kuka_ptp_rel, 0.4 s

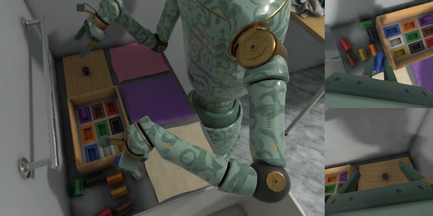R joints 28 3 0 131 142 118 142, 553 -251 177, 76 -1 -65, 0 -100 1, 110. L joints 57 62 -48 117 92 -89 41, 518 274 119, 34 -22 -92, -53 -85 0, 25. Torso joints 227. Base. Camera 503 583 782, -21 -55 -81, -94 35 -1

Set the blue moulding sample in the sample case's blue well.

L: PTP_REL {A1 3.14, A2 -6.57, A3 -1.45, A4 -4.21, A5 3.00, A6 -2.73, A7 -11.44}
L: GRIP(21.8)
